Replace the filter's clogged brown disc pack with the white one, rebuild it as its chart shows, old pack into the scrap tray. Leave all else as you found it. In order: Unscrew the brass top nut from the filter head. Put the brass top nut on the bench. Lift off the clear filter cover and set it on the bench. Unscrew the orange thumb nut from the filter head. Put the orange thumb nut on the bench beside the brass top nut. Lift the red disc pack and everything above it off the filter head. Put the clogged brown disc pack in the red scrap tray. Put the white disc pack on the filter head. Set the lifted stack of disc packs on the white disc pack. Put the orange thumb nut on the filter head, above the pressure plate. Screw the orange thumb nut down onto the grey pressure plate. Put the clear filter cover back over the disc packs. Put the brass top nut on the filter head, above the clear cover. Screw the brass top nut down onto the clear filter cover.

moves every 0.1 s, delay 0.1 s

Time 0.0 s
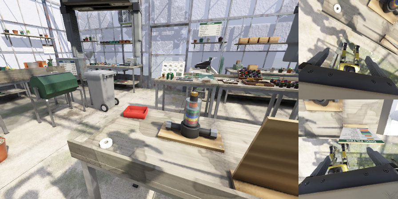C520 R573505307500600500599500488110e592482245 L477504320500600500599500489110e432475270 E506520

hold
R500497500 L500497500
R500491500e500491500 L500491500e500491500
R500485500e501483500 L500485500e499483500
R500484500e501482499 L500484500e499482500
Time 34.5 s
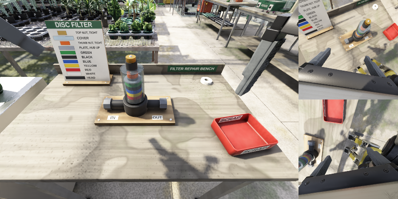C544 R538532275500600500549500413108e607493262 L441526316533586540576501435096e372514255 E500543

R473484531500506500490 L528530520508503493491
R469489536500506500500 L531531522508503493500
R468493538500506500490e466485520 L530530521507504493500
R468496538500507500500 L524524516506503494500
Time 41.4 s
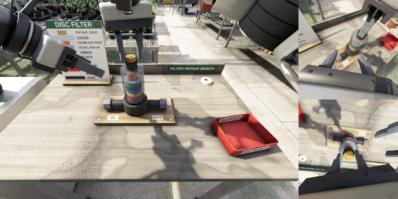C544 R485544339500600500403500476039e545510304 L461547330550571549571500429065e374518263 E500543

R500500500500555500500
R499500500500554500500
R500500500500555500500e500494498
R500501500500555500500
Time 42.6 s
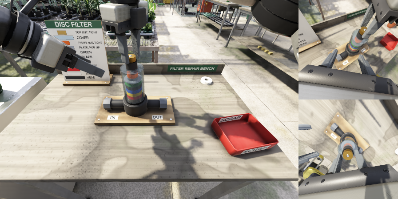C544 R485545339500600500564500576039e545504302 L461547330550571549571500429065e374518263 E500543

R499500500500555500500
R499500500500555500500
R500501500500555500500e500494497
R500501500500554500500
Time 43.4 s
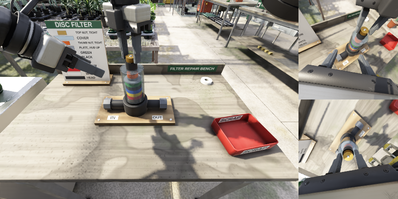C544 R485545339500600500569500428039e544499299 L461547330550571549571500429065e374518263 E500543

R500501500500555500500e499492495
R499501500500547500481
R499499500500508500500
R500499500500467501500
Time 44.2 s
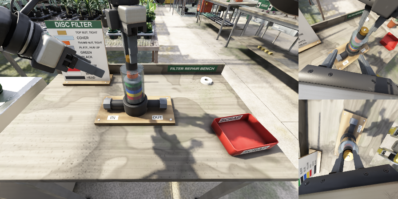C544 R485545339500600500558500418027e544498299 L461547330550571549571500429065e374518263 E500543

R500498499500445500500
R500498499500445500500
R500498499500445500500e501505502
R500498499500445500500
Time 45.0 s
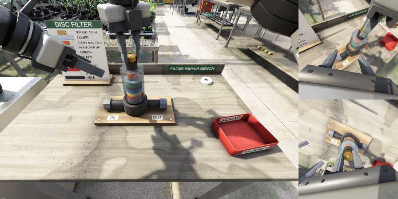C544 R484545339500600500575500566027e544504302 L461547330550571549571500429065e374518263 E500543

R501497500500446500500e500502501
R501497500500445500500
R501496500500445500500
R501496500500445500500e500502501
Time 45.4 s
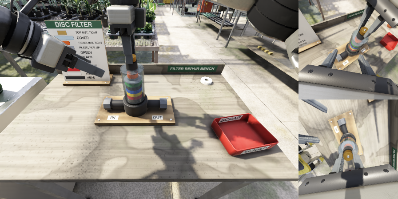C544 R484545339500600500501500600027e545506303 L461547330550571549571500429065e374518263 E500543

R501496500500445500500e500501500
R501496500500446500500e500502500
R501496500500446500500e499502501
R501496500500445500500e498502501
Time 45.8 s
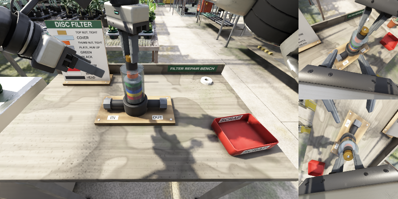C544 R484545339500600500426500568027e545508303 L461547330550571549571500429065e374518263 E500543

R501495500500445500500e498502501
R501495500500445500500e499500500
R501495500500445500500
R500495500500449500500
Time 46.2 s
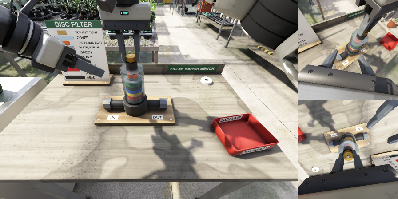C544 R484545339500600500400500490027e545509304 L461547330550571549571500429065e374518263 E500543

R500495500500469500500
R500495500500489500500
hold
hold
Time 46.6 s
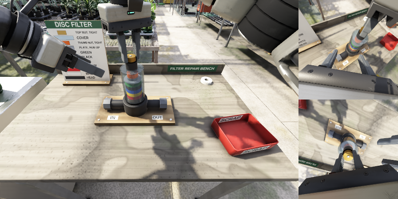C544 R484545339500600500417500444027e544511305 L461547330550571549571500429065e374518263 E500543

hold
R500500500500500500500
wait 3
R500498500500524500512
R500496500500548500500
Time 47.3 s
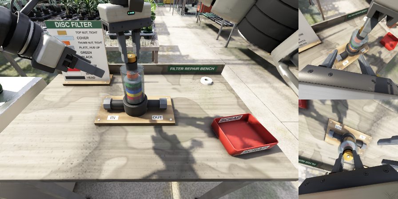C544 R484545339500600500415500448028e544511305 L461547330550571549571500429065e374518263 E500543

R500497500500555500500e499494498
R500499500500554500500
R500500500500555500500
R500501500500555500500e500496499
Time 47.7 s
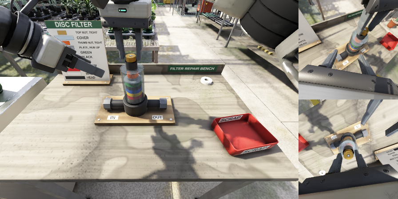C544 R485544339500600501404500528039e544509304 L461547330550571549571500429065e374518263 E500543

R500501500500555500500
R500500500500555500500
R500500500499554500500e499496498
R500501500499554500500
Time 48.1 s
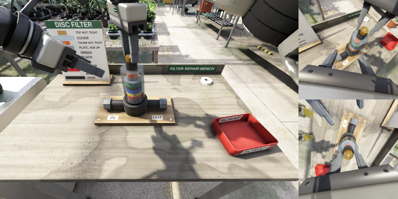C544 R484544339500600500457500590039e544508304 L461547330550571549571500429065e374518263 E500543

R500500500500555500500e501493497
R500500500500555500500
R500500500500555500500
R500501500500555500500
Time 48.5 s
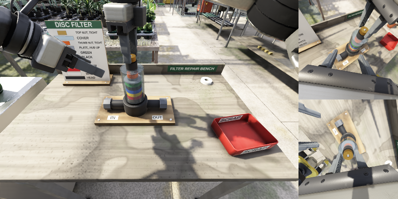C544 R484544340500600500538500593039e544506303 L461547330550571549571500429065e374518263 E500543

R500500499500555500500e500493497
R500500500500555500500
R500500500500555500500
R500501500500554500500e500495498
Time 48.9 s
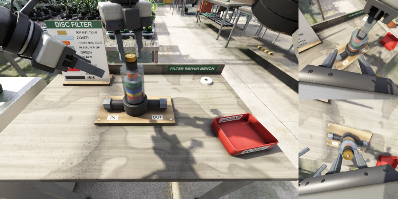C544 R484544340500600500594500533039e544503302 L461547330550571549571500429065e374518263 E500543

R500501500500554500500
R500500500500555500500e500493496
R500500500500555500500
R500500500500555500500
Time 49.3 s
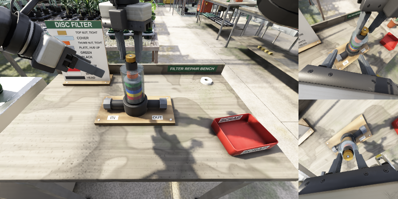C544 R485545339500600500588500453039e544501301 L461547330550571549571500429065e374518263 E500543

R500500500500555501500e499493497
R500500500500554500500
R500500499500554500500
R499501500500547500481e499493496
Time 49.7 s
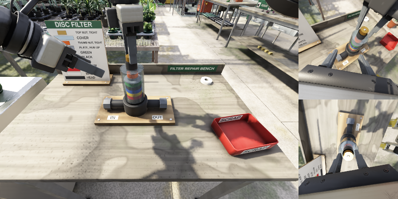C544 R485545339500600500524500403039e544498299 L461547330550571549571500429065e374518263 E500543

R500500500500509500500
R500499500500467500500
R500499500500448500500
R500499500500445500500e501506503
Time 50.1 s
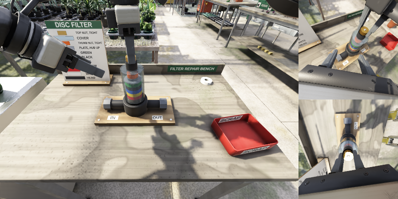C544 R484545339500600500530500405029e544498299 L461547330550571549571500429065e374518263 E500543

R500499500500445500500
R500499500500445500500
R500498499500445500500e501505502
R500498499500446500500
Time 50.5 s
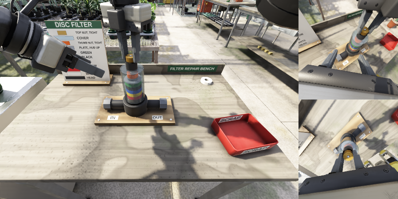C544 R484545339500600500591500459029e544502301 L461547330550571549571500429065e374518263 E500543

R500498499500446500500e500504502
R500498499499445500500
R500498499499445500500
R500498499500445500500e500503502
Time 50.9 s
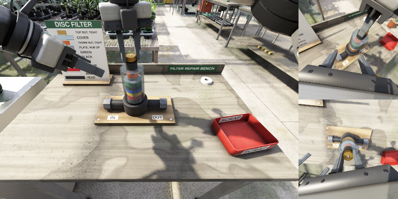C544 R484545339500600500592500540029e544504302 L461546330550571549571500429065e374518263 E500543

R500497500500445500500
R501497500500445500500
R501497500500445501500e501502501
R501497500500445500500
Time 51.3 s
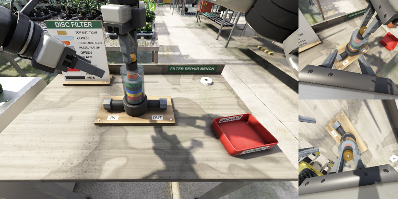C544 R484545339500600500532500595029e544506303 L461547330550571549571500429065e374518263 E500543

R501497500500445500500
R501497500500446500500
R501496500500446500500e499500500
R501496500500445500500e499499500
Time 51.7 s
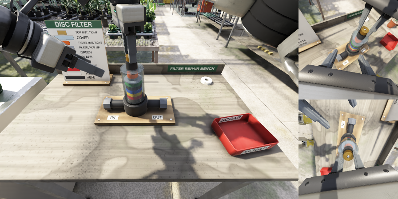C544 R484545339500600500451500587029e544508304 L461547330550571549571500429065e374518263 E500543

R501496500501445500500e499501501
R501496500501445500500e499502501
R500496500500445500500e498502500
R500495500500445500500e499500499
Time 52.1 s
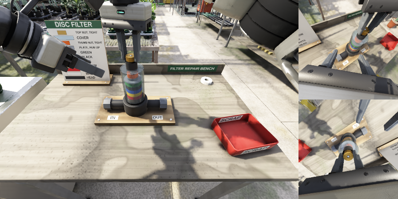C544 R484545339500600500402500522029e544510304 L461547330550571549571500429065e374518263 E500543

R500495500500445501500e499500500
R500495500501449501500
R500495500501469500500
R500495500500489500500
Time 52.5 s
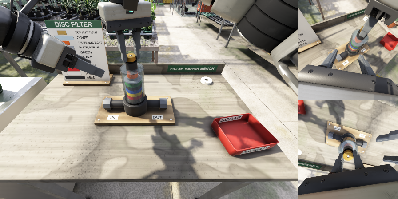C544 R484544339500600500415500448029e544511304 L461547330550571549571500429065e374518263 E500543

hold
R500497500500500500490
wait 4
R500500500
hold
hold
hold
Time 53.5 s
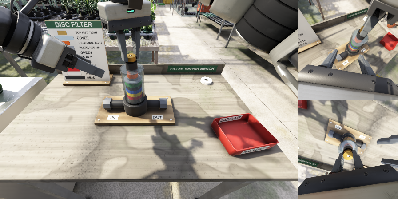C544 R484544339500600500417500444027e544511305 L461547330550571549571500429065e374518263 E500543

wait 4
R500499500500524500512
R500498500500547500500
R500498500501554500500e501496499
R500499500500554500500
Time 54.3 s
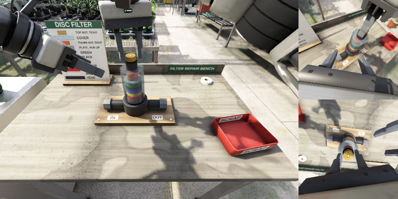C544 R484544339500600500403500476039e544511305 L461547330550571549571500429065e374518263 E500543

R500500500500555500500e501495498
R500501500500555500500
R501500500500555500500
R501500500500555500500e500496499
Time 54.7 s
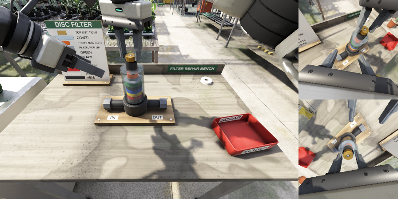C544 R484544339500600500417500556039e544509304 L461547330550571549571500429065e374518263 E500543

R500500500500555500500
R499501500499555500500
R500501500499554500500e500495498
R500500500500554500500
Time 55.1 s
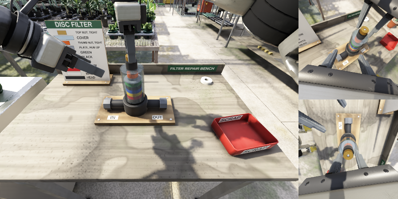C544 R484544340500600500487500599039e544508304 L461547330550571549571500429065e374518263 E500543

R500499500500555500500
R500501500500555500500e500495498
R500501500500555500500
R500500499500555500500
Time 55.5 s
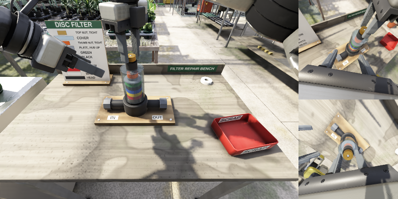C544 R484544339500600500564500576039e544506303 L461547330550571549571500429065e374518263 E500543

R500500500500555500500e500495498
R500500500500555500500
R500500500500554500500
R500501500500554500500e500493496
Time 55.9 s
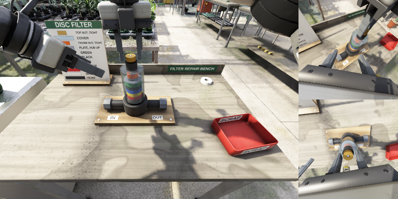C544 R484544339500600500600500503039e544504302 L461547330550571549571500429065e374518263 E500543

R500501500500555500500
R500500500500555500500
R500500500500555500500e500494497
R500500500500555500500
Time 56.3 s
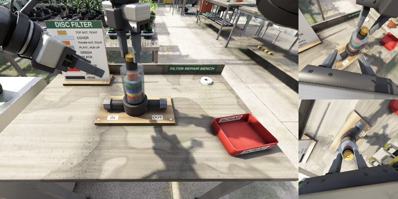C544 R484544339500600500569500428039e544501301 L461547330550571549571500429065e374518263 E500543

R500500500500554500500e500493496
R500501500500547500481
R499500499500508501500
R500499500500467501500e501503501
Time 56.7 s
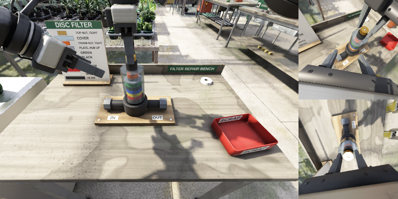C544 R485545340500600500497500400031e544499299 L461547330550571549571500429065e374519263 E500543

R500499500500449500500
R500499500500445500500
R500499500500445500500e501505503
R500499499500445500500
